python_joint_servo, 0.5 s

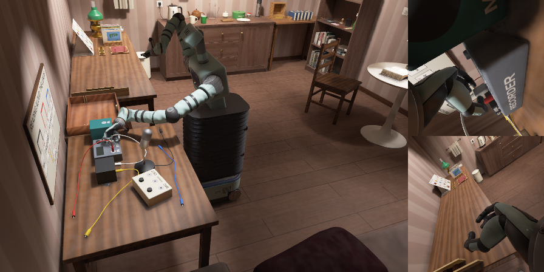R joints 13 145 19 142 120 -108 -100, 423 -362 296, 87 -33 -36, -46 -80 -39, 14, tips 14 20 90, 14 59 91, 5 36 62. L joints 76 38 -61 62 30 -107 55, 716 341 72, 0 94 -34, -100 -1 -4, 15, tips 14 -20 91, 14 -59 92, 5 -37 63. Torso joints 153. Base. Camera 720 1730 998, -30 -78 -55, -94 33 4
right.servo_j([0.219, 2.524, 0.336, 2.470, 2.098, -1.894, -1.745])
right.gripper.move(0.014)
right.move_thumb(0.014, 0.020, 0.090)
right.move_index(0.014, 0.059, 0.091)
right.move_middle(0.005, 0.036, 0.062)
left.servo_j([1.332, 0.660, -1.065, 1.091, 0.522, -1.861, 0.960])
left.gripper.move(0.015)
left.move_thumb(0.014, -0.020, 0.091)
left.move_index(0.014, -0.059, 0.092)
left.move_middle(0.005, -0.037, 0.063)
torso.move(0.153)
base.move(0.000, 0.000, 0.000)

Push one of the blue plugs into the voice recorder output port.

right.servo_j([0.215, 2.526, 0.338, 2.470, 2.097, -1.892, -1.743])
right.move_thumb(0.015, 0.021, 0.090)
left.servo_j([1.326, 0.738, -0.874, 1.416, 0.693, -2.132, 0.962])
left.move_thumb(0.013, -0.019, 0.091)
left.move_middle(0.005, -0.037, 0.062)
